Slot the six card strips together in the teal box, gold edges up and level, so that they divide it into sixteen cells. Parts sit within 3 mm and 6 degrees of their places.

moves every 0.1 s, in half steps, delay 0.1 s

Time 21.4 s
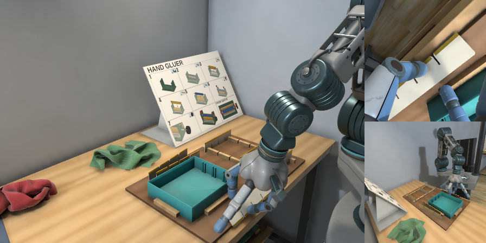C522 R540615401481597518430474566036t500491658i624500638m500545657r376500638e600502409

R504506498
R501506498
R500504500
R499502502505500504500
R500500500510500510500
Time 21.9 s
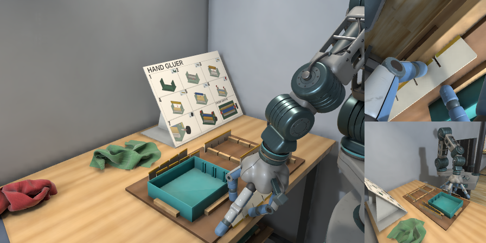C522 R541616401481596518430474566036t500490658i624500638m500545657r376500638e599503409

R500498500513500513500t500500499
R500498500512500511500e507502485
Rt500501498
Rt500503498
Rt500504499
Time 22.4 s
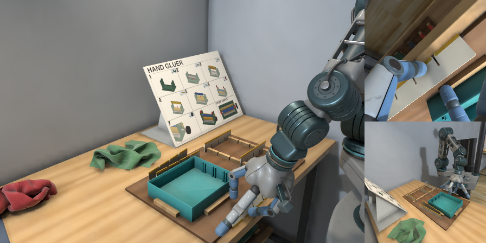C522 R541616401473593526432463563036t500490657i624500638m500545657r376500638e600503406

Rt500504500
Rt500504501
Rt500499501m500494502
Rt500499500
Rt500498499m500494502
